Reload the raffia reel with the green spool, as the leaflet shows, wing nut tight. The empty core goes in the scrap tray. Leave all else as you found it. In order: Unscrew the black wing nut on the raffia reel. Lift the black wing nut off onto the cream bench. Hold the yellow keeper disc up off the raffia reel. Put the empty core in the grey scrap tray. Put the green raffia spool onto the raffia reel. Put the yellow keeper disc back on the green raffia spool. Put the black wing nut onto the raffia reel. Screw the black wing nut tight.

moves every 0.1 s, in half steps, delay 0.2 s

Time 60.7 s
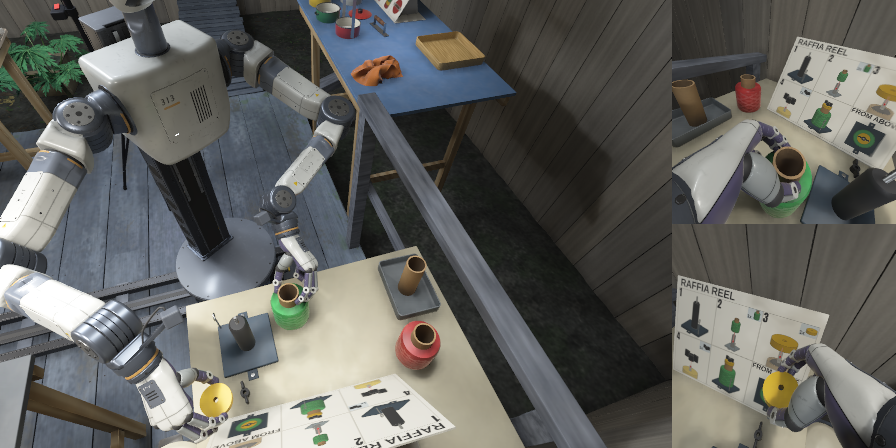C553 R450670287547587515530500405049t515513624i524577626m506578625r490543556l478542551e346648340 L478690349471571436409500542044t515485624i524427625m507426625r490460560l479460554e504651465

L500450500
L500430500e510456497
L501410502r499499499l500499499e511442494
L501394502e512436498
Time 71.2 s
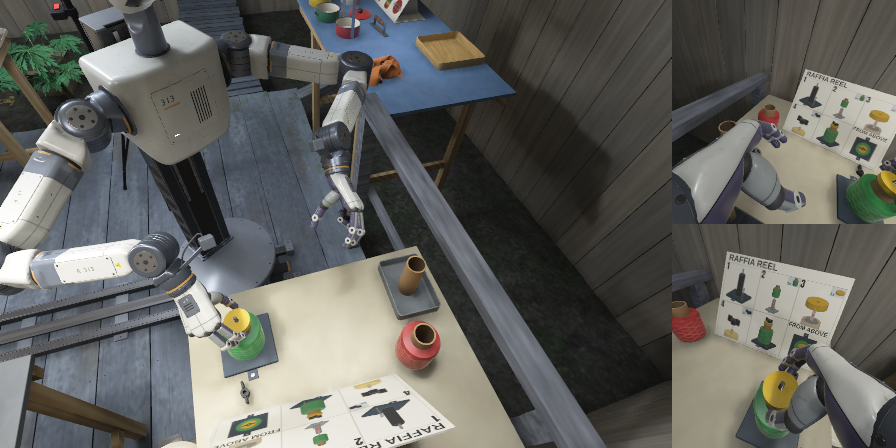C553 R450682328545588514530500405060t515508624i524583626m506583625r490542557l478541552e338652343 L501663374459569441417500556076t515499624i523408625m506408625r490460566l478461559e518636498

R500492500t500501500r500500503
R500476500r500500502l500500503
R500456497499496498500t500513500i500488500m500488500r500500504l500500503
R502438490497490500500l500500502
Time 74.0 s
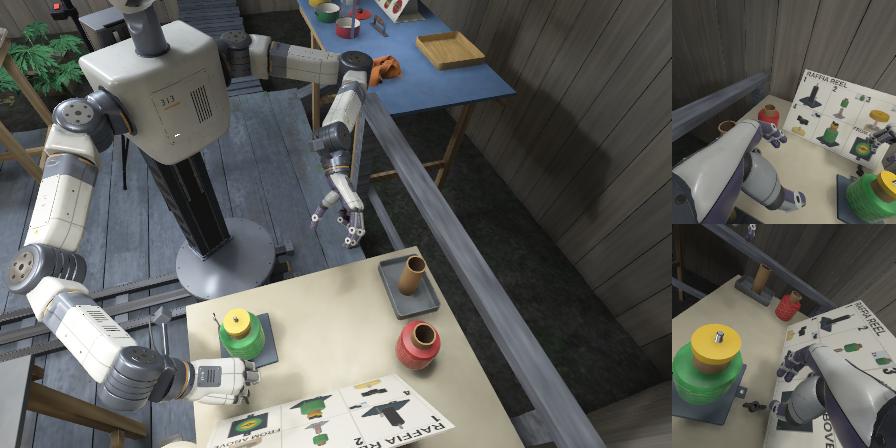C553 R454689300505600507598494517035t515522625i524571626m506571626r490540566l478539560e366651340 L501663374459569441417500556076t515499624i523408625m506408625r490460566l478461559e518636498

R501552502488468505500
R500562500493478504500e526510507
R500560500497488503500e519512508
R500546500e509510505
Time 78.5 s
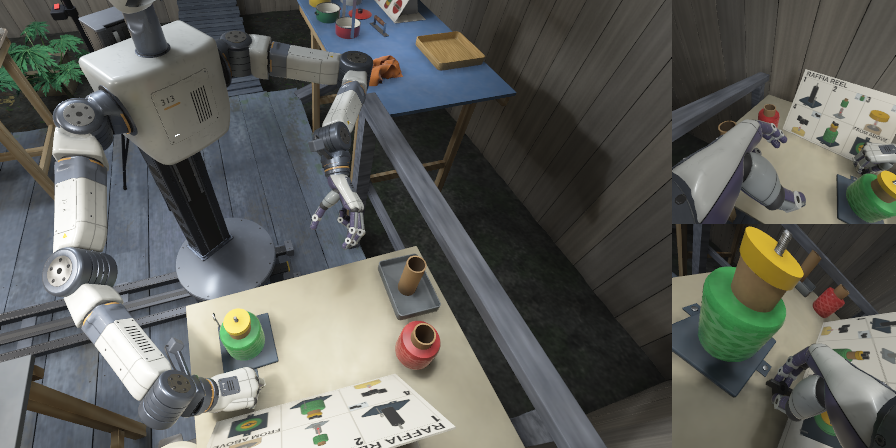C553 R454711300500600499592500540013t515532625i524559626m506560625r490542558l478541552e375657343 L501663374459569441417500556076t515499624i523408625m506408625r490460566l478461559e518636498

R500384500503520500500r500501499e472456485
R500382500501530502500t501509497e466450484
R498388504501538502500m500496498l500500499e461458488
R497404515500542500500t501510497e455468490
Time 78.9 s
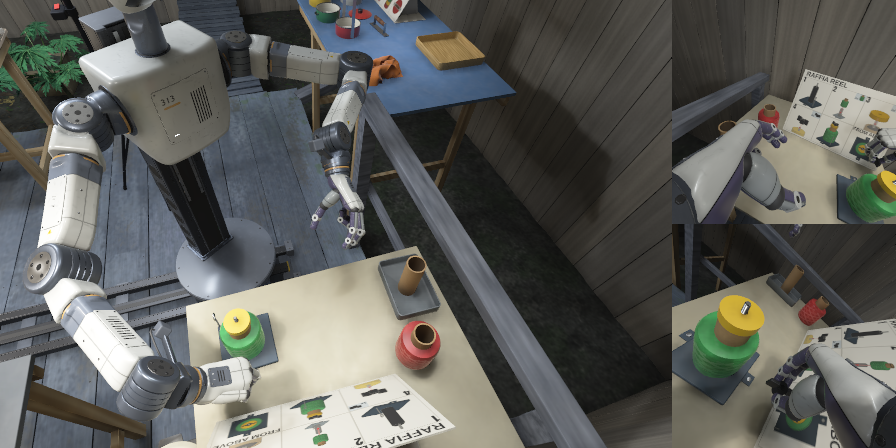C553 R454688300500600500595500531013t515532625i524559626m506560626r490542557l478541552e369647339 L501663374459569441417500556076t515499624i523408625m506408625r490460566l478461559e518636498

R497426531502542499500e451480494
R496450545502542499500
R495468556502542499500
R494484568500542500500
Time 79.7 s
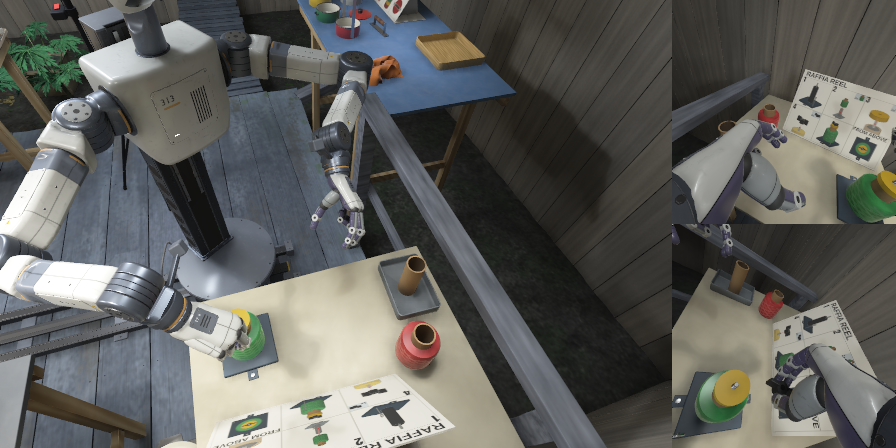C553 R452667317500600500597500476013t515532624i524559626m507560625r490543557l478541551e351642338 L501663374459569441417500556076t515499624i523408625m506408625r490460566l478461559e518636498

R496512542500522500500
R498522523501512502500
R499524508
hold
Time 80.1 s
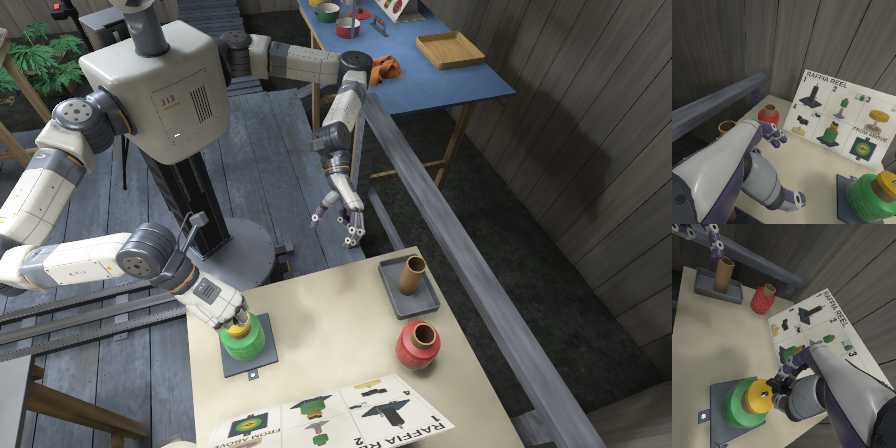C553 R451668327501600500591499459013t515532624i524559626m507560625r490543557l478541551e349643339 L501663374459569440417500556076t515499624i523408625m506408625r490460566l478461559e518636498

R500504500
hold
hold
R500500500499500498500
R498502501
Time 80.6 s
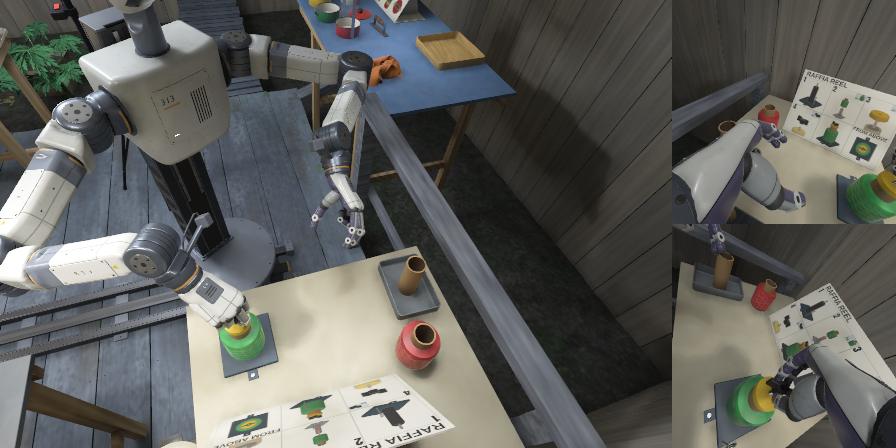C553 R451671328500600501590501457013t515532624i524559626m507560625r490543557l478541551e349644339 L501663374459569441417500556076t515499624i523408625m506408625r490460566l478461559e518636498

R498504501497500497500
R498508501
R499510498
R500512500
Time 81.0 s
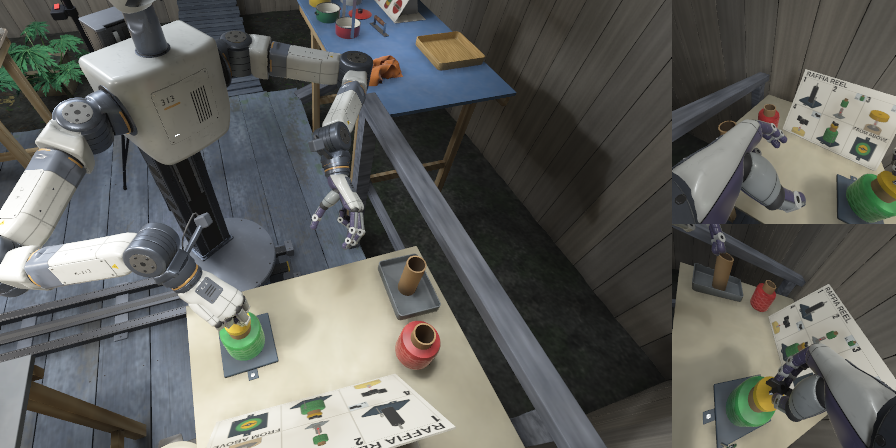C553 R451672328501600499590499457013t515532624i524559626m507560625r490543557l478541551e348644339 L501663374459569441417500556076t515499624i523408625m506408625r490460566l478461559e518636498

R502512499
R500512500
R500510500
R500510500
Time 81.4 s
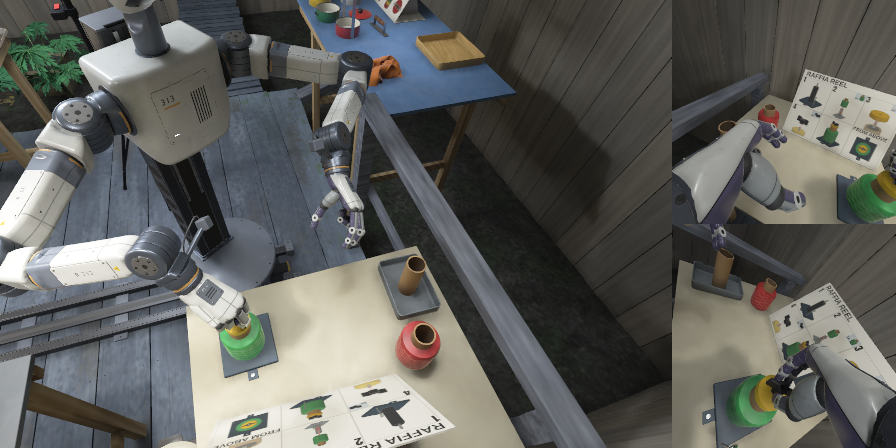C553 R451674328501600499590499457013t515532624i524559626m507560625r490543557l478541551e347645339 L501663374459569441417500556076t515499624i523408625m506408625r490460566l478461559e518636498

R500508500
R500506500
hold
hold
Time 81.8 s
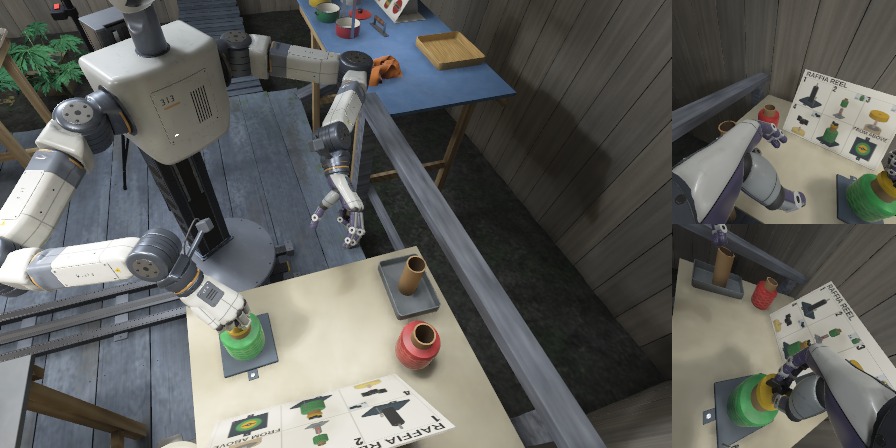C553 R451676328502600499590498457013t515532624i524559626m507560625r490543557l478541551e347645339 L501663374459569440417500556076t515499624i523408625m506408625r490460566l478461559e518636498

R500504500501528502500
R500504500501556502500
R501504502500582500500
R500504500500596500500e561506496
R500504500500606500500
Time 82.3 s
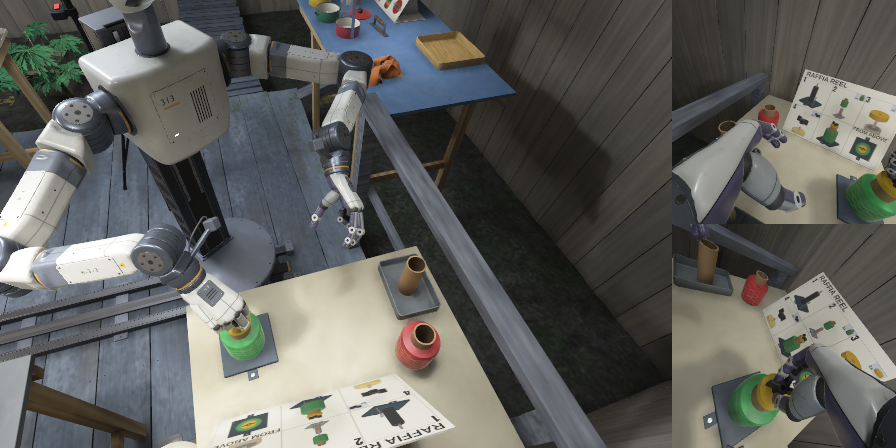C553 R451676328501600500582499442012t514532624i524559625m507560625r490543557l478541551e349646339 L501663374459569440417500556076t515499624i523408625m506408625r490460566l478461559e518636498

R500502500500606500500t504509498m499494498r500501499l500501500
R500502500500594500500e589510507
R500504500501576502500t503506498i500497499m499496498e568488504
R498502501501548502500t501502500i500499500m500499500r500499500l500499500
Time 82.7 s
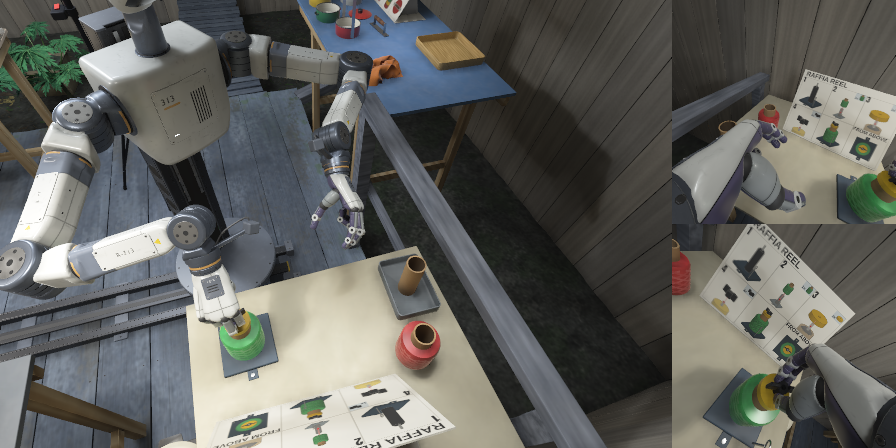C553 R451676328502600499528499404012t513533624i524558625m507560625r490543556l478541551e363648339 L501663374459569440417500556076t515499624i523408625m506408625r490460566l478461559e518636498

Rt500499500i500501500m501502500
Rt500497500i499504500m501504500
Rt500495500i500505500m501505500
Rt500492500i500510500m500508500r500499502l501499504
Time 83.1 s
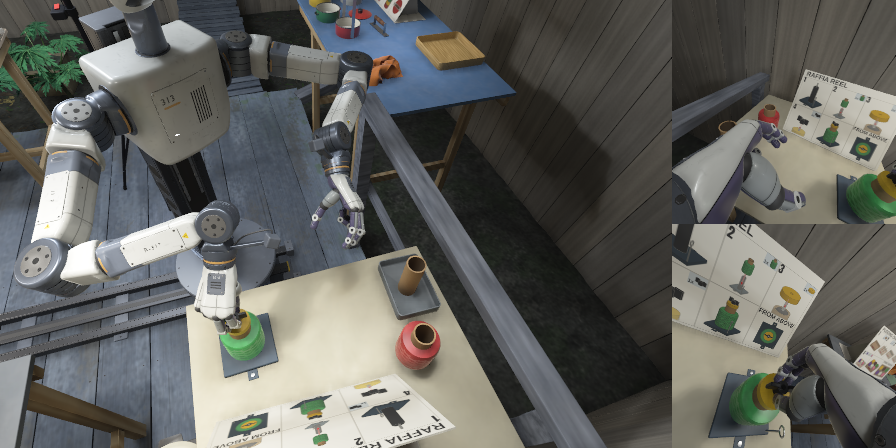C553 R451676328501600499492500400013t514532624i525559626m506561626r490543556l478541551e372646339 L501663374459569440417500556076t515499624i523408625m506408625r490460566l478461559e518635498

R500500500t501495500i500509500m500505500r500498506l501499503
Ri499505500r500499505l501499506 L500500500
Rt501500500i499500500
Rr500500502
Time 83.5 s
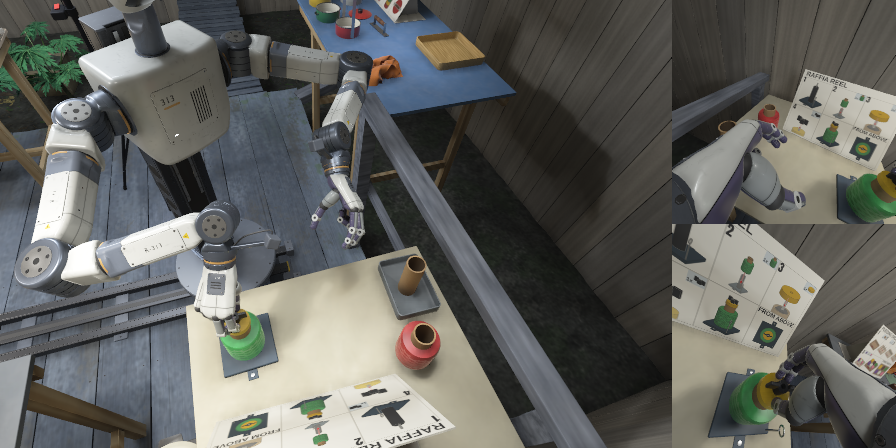C553 R450676328501600500492500400028t514525624i524568626m507569625r490541558l478540554e372646340 L501663374459569441417500556076t515499624i523408625m506408625r490460566l478461559e518635498

R500498500i500499500r500500502l500500502
R502486499r500500502l500500502e499478496
R502474499r500500502e499462493
R500468500493494498500r500500502e494456492
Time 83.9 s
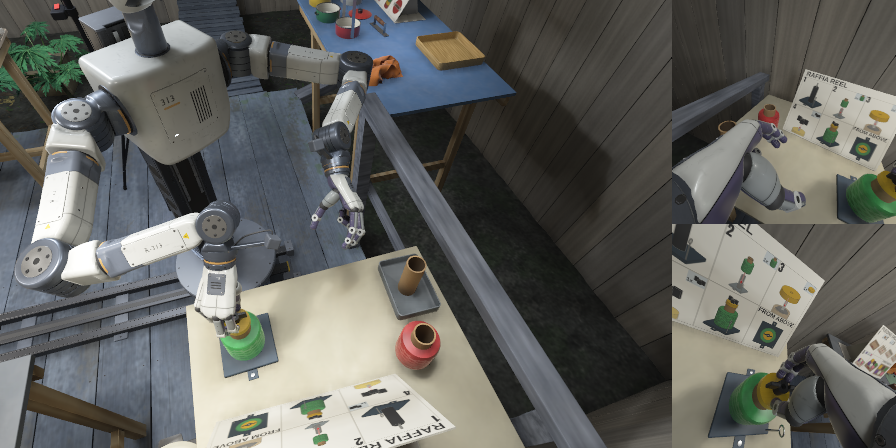C553 R451676328501600500492500400029t515525624i523568626m507569625r490541563l478540558e372645339 L501663374459569441417500556076t515499624i523408625m506408625r490460566l478461559e518635498

R500472503486488496500r500500502l501499501e484462493
R498478504479482494500e474474493
R498486504478478492500
R498492504475478492500
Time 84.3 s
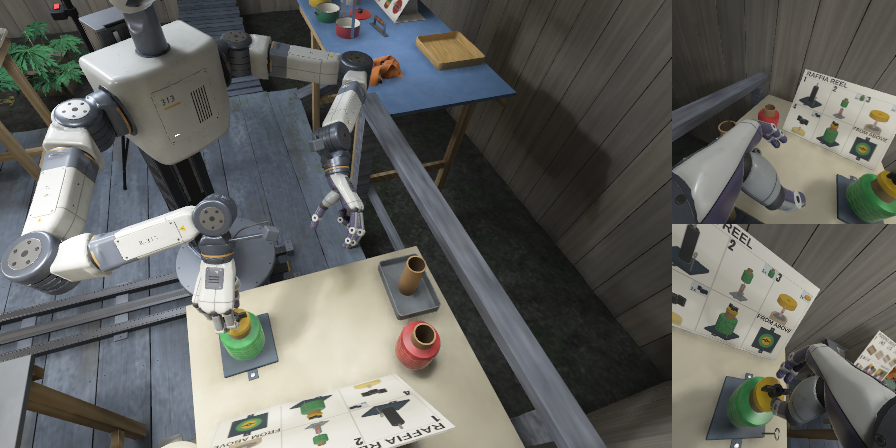C553 R451671328502600495496495400029t515525624i524568626m507569625r490541565l478539559e371639338 L501663374459569440417500556076t515499624i523408625m506408625r490460566l478461559e518635498

R498492504475478492500
R498496504476480493500
R497496503479482494500
R498498501486486496500
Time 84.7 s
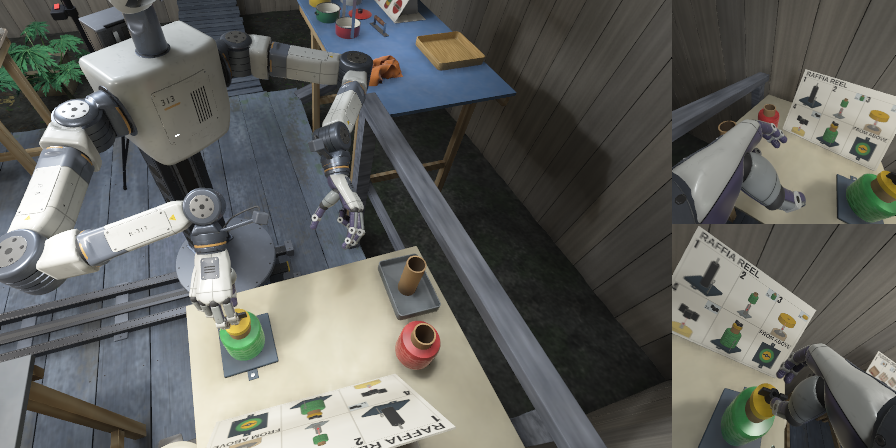C553 R451668328509597480510479403029t515525624i524568626m507569625r490541566l479539560e365638337 L501663374459569441417500556076t515499624i523408625m506408625r490460566l478461559e518636498

R500498500492490496500
hold
R500500500497498500500
hold
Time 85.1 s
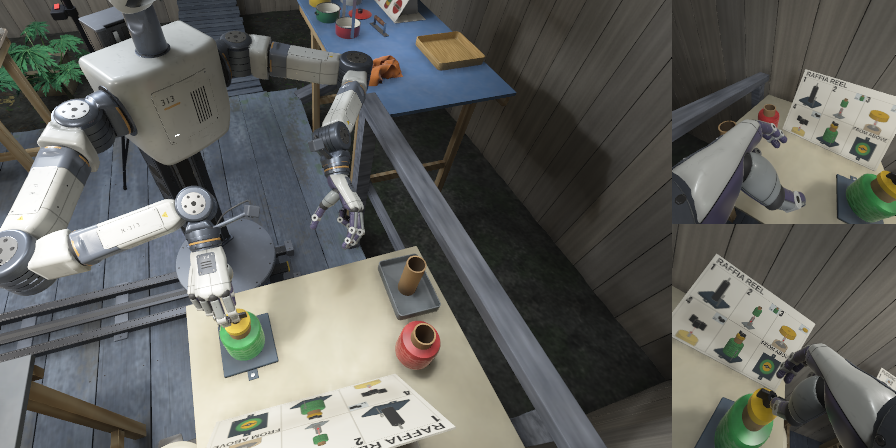C553 R451668329515594471519468407029t515525624i524568626m507569625r490541566l479539560e361638337 L501663374459569440417500556076t515499624i523408625m506408625r490460566l478461559e518636498

hold
Rt501500500
Rt515505500i501510501m500505501r500499501
Rt540525492i503534498m500526504r500498515l500499504
Rt550544477i503559484m499559496r496523547l496508529
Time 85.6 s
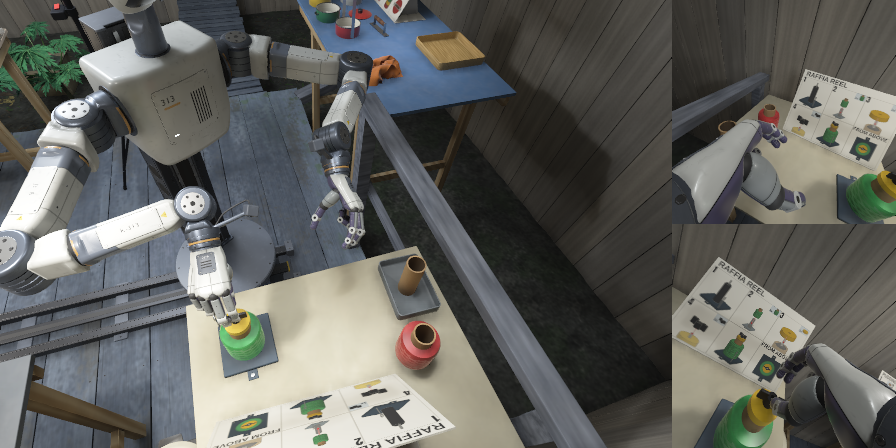C553 R451668328515594470520467408029t515525624i524568626m507569625r490541566l479539560e360638337 L501663374459569441417500556076t515499624i523408625m506408625r490460566l478461559e518636498

Rt537559461i502558476m498572480r492574549l488542544
Rt503560455i500540475m497551478r492605514l479577524
Rt487540469i500519484m498524484r496583486l481572501
Rt488517487i499504496m499510491r501530486l493541487
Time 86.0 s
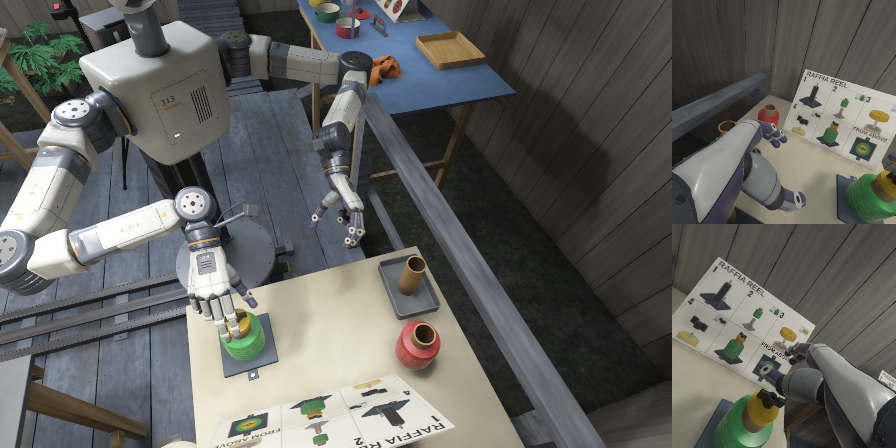C553 R451668328515594470520467408045t568564605i527623614m506624624r487560613l476546589e360638337 L501663374459569441417500556076t515499624i523408625m506408625r490460566l478461559e518636498

Rt496500501i497494507m500498502r501503497l500513491
Rt499486510i491462525m499463518r501479513l502498502
Rt491472513i491431527m500413507r503430510l507462513
Rt479460509i495419516m502406470r506406477l515427495
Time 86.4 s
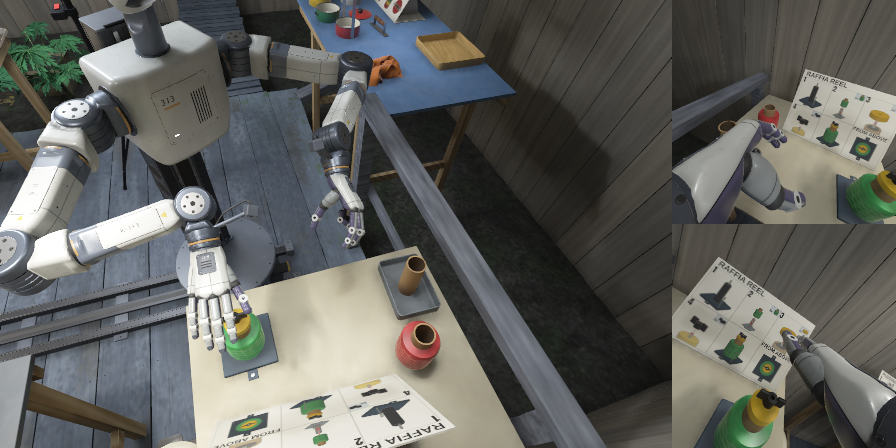C553 R451668328515594470520467408027t558602575i526639602m504649606r483637604l459616592e360638337 L501663374459569441417500556076t515499624i523408625m506408625r490460566l478461559e518636498

Rt467454496i499445503m502434453r506426452l516429468
Rt475468495i500475497r504469453l506459460
Rt485483495i499493498m501496487l505490474
Rt493494498i500496499m500499494r500500493l504500492
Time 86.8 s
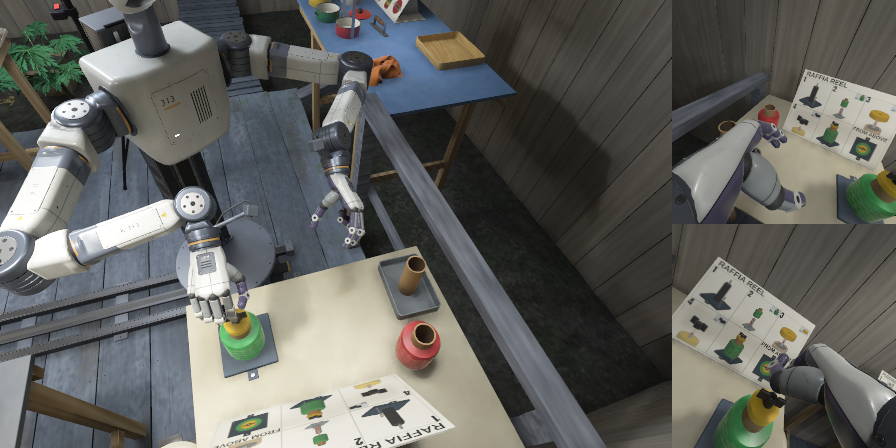C553 R451668329515594470520467408000t533556585i517555627m506545585r489541580l472541579e360638337 L501663374459569441417500556076t515499624i523408625m506408625r490460566l478461559e518636498

R499500498t497498498i500496499m500500496l502500495
R495504491m500500497l501501496
R490508482i500498499
R488520476500500497500
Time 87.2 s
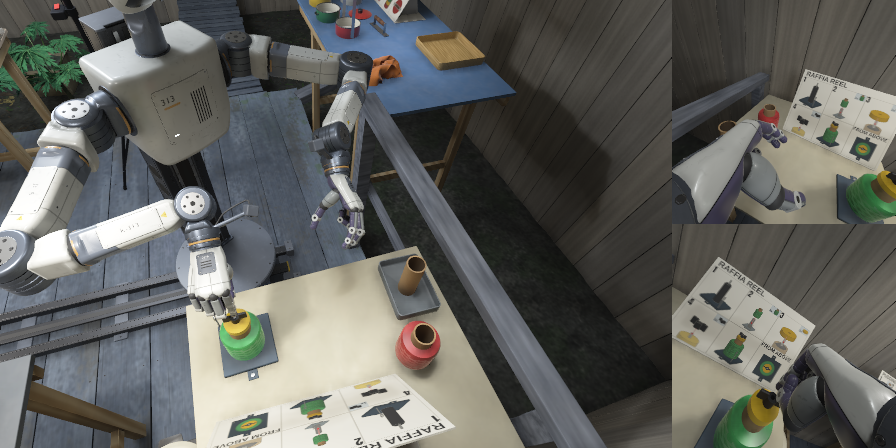C553 R451668328515594470520467408000t522545582i517550625m506543576r490540567l478538563e360638337 L501663374459569441417500556076t515499624i523408625m506408625r490460566l478461559e518636498

R488530476t499500499
R492534484i500499500
R495526494i500498500
R489516506i500499500e490498500
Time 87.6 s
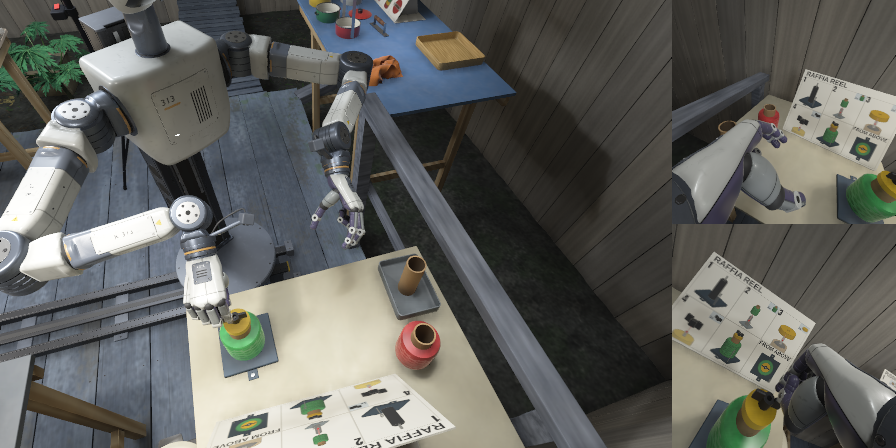C553 R449671324516594470519467408000t522545581i517548624m506544575r490540566l478539560e356639337 L501663374459569440417500556076t515499624i523408625m506408625r490460566l478461559e518636498

R480506517i500501500
R480500529
R489500540
R507500543i500501500
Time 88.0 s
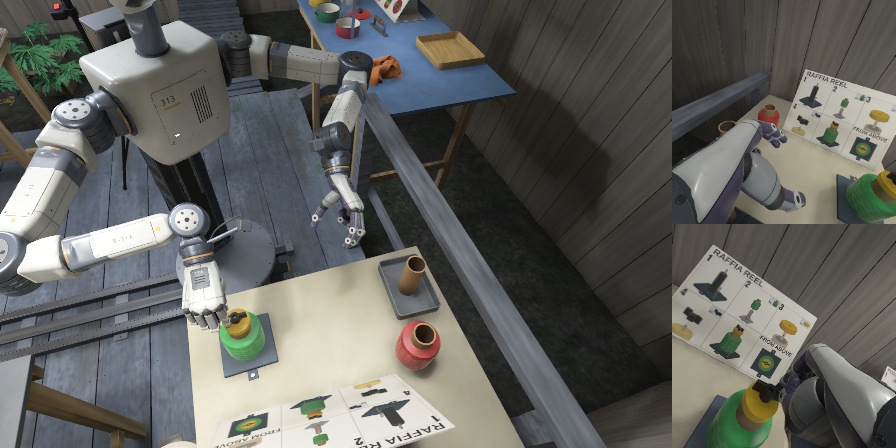C553 R447675325517594470519467408000t521545580i517547624m506544575r490540566l478539560e354640338 L501663374459569441417500556076t515499624i523408625m506408625r490460566l478461559e518636498

R526500538
R542500522
R547500503
R540500480i500501500
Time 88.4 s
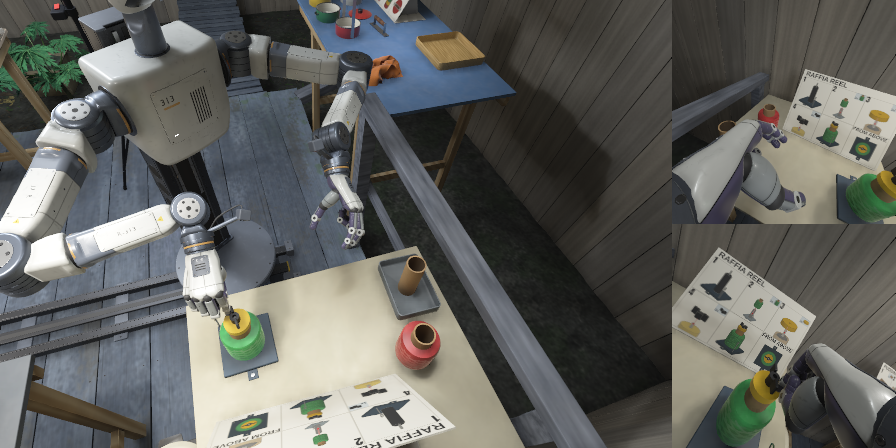C553 R447675332516594470519467408000t521544580i517548624m506544575r490540566l478539560e357641338 L501663373459569441417500556076t515499624i523408625m506408625r490460566l478461559e518636498

R529500463i499503501
R507500455i499503501e492492499
R487500456i499503501e472488497
R466500468i499504501
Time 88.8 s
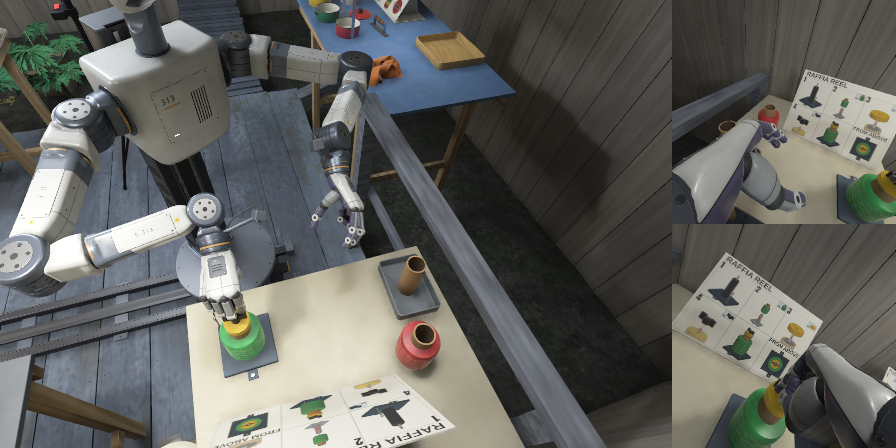C553 R454675330516594470519467408000t521544580i518544623m506544575r490540566l478539560e364642338 L501663374459569440417500556076t515499624i523408625m506408625r490460566l478461559e518636498

R456502484i499504501
R454502504
R459502523i499505501
R476500540i499505502
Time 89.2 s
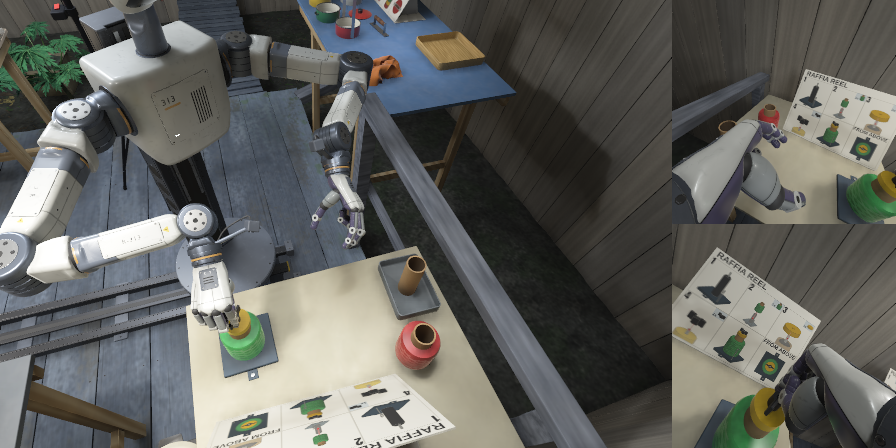C553 R450675324517594470519467408000t521544580i518546624m506544575r490540566l478539560e357640338 L501663374459569440417500556076t515499624i523408625m506408625r490460566l478461559e518636498

R497500547i499505502
R520500540i499502501
R537500529i500499500
R546500509e550498500
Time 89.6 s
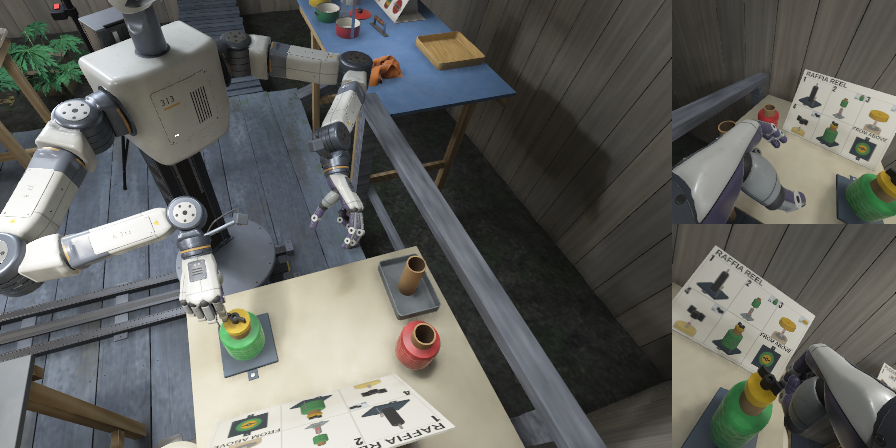C553 R445675330517594470519467408000t521544580i516553626m506544575r490540566l478539560e354641338 L501663373459569441417500556076t515499624i523408625m506408625r490460566l478461559e518636498

R554500489i500500499
R540502467i500499500
R518502456i500501500
R491500455
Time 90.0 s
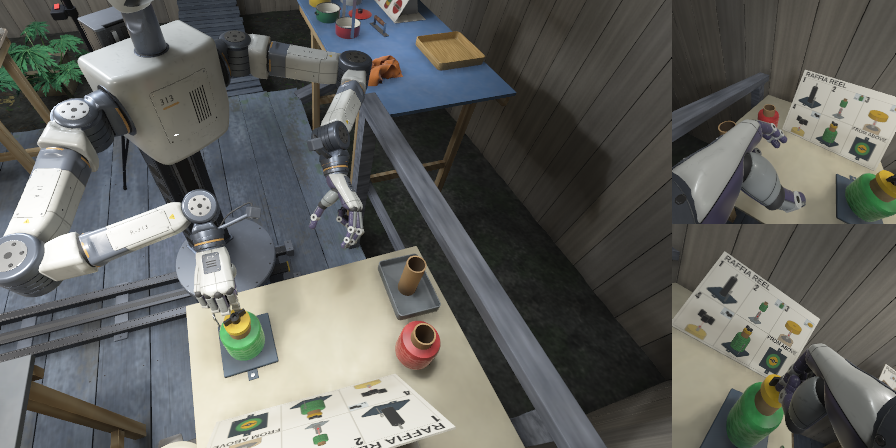C553 R452675333516594470519467408000t521544580i517548625m506544575r490540566l478539560e363641338 L501663374459569440417500556076t515499624i523408625m506408625r490460566l478461559e518635498

R471500462i499503501
R458502478i499505502
R453502497i499505502
R460502520i499502501
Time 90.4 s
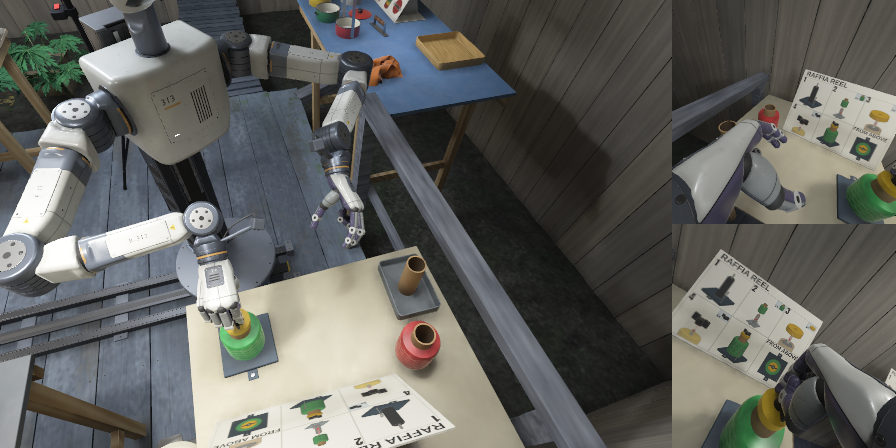C553 R453675325516594470519467408000t521544580i518546624m506544575r490540566l478539560e360641338 L501663374459569440417500556076t515499624i523408625m506408625r490460566l478461559e518636498

R472500536
R494500544e509496498
R513500544i500499500
R532500533i501495499
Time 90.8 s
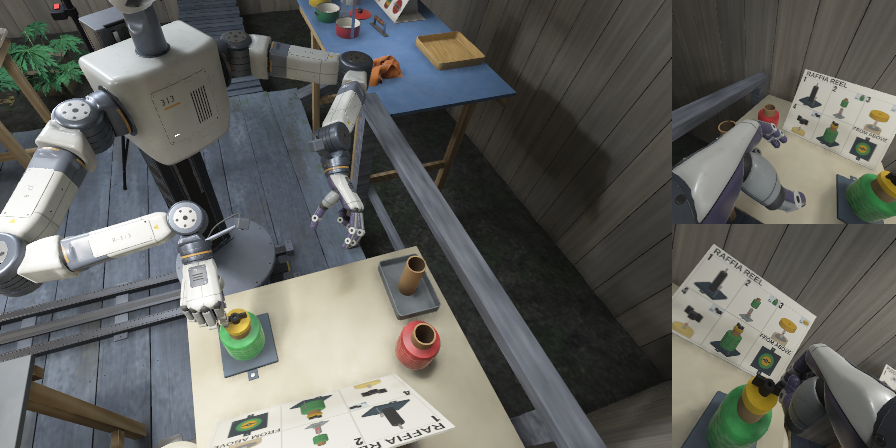C553 R445675327517594470519467408000t521545580i516552626m506544575r490540566l478539560e353641338 L501663373459569441417500556076t515499624i523408625m506408625r490460566l478461559e518636498

R544500516i501494498
R551500496
R544502474i500498499
R524500460i500501501
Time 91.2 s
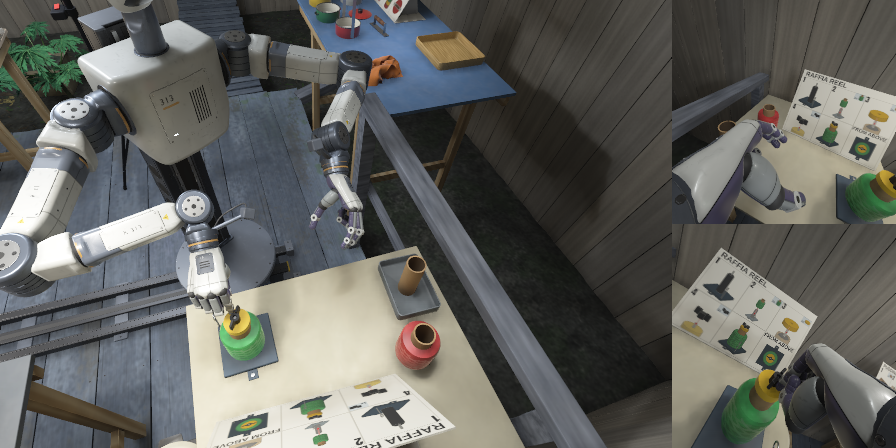C553 R449675333517594470519467408000t521544580i517548625m506544575r490540566l478539560e360641338 L501663374459569441417500556076t515499624i523408625m506408625r490460566l478461559e518635498

R500500453
R477500459
R463500471i499505502
R455502493
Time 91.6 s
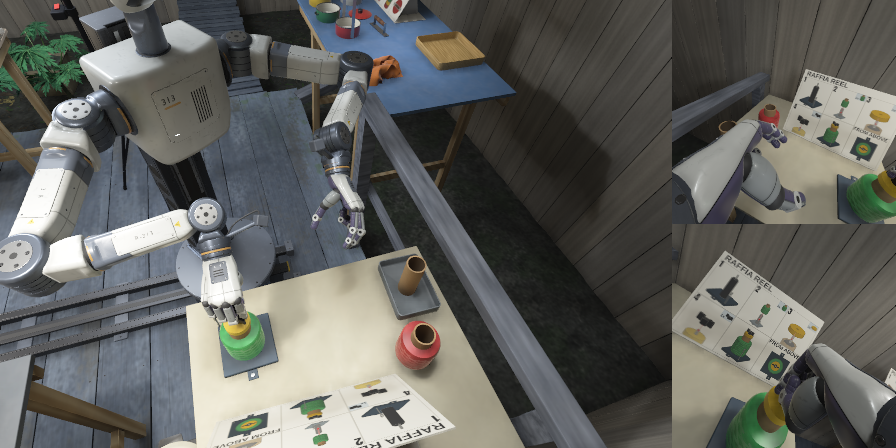C553 R454675326516594470519467408000t521544580i518543623m506544575r490540566l478539560e361641338 L501663374459569440417500556076t515499624i523408625m506408625r490460566l478461559e518635498

R455502511e459492500
R466502531i499502500
R483500542
R509500545i500499500
